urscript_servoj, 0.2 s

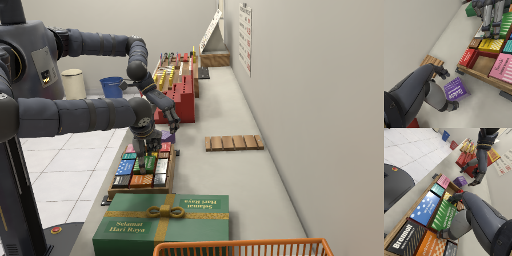R joints 80 62 -95 106 114 -54 -60, 450 -202 59, 0 0 -100, -2 100 0, 81, tips 14 0 124, 24 96 125, 7 96 125, -10 43 56, -22 42 51. L joints 78 37 -95 119 43 -65 63, 479 41 66, 0 0 -100, -88 48 0, 71, tips 15 -4 124, 24 -90 126, 6 -90 125, -10 -40 66, -21 -40 60. Torso joints 616. Base. Camera 629 -1097 535, -4 92 -38, 100 2 -4
servoj([1.3910, 1.0818, -1.6634, 1.8488, 1.9822, -0.9508, -1.0460]) # right
rq_move(39) # right
set_thumb([0.014, 0.000, 0.124]) # right
set_index([0.024, 0.096, 0.125]) # right
set_middle([0.007, 0.096, 0.125]) # right
set_ring([-0.010, 0.043, 0.056]) # right
set_little([-0.022, 0.042, 0.051]) # right
servoj([1.3600, 0.6464, -1.6533, 2.0770, 0.7511, -1.1288, 1.1048]) # left
rq_move(67) # left
set_thumb([0.015, -0.004, 0.124]) # left
set_index([0.024, -0.090, 0.126]) # left
set_middle([0.006, -0.090, 0.125]) # left
set_ring([-0.010, -0.040, 0.066]) # left
set_little([-0.021, -0.040, 0.060]) # left
set_torso([0.616])
set_base([0.000, 0.000, 0.0000])

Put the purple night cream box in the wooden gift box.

servoj([1.3922, 1.0819, -1.6628, 1.8486, 1.9829, -0.9518, -1.0451]) # right
rq_move(76) # right
set_thumb([0.015, 0.014, 0.125]) # right
set_index([0.023, 0.089, 0.126]) # right
set_middle([0.007, 0.089, 0.125]) # right
set_ring([-0.011, 0.044, 0.055]) # right
servoj([1.3359, 0.6437, -1.6616, 2.0647, 0.7224, -1.1155, 1.1079]) # left
rq_move(96) # left
set_thumb([0.015, -0.011, 0.124]) # left
set_index([0.024, -0.086, 0.125]) # left
set_middle([0.006, -0.085, 0.125]) # left
set_ring([-0.010, -0.040, 0.065]) # left
set_little([-0.021, -0.039, 0.059]) # left
set_base([0.000, 0.000, 0.0001])
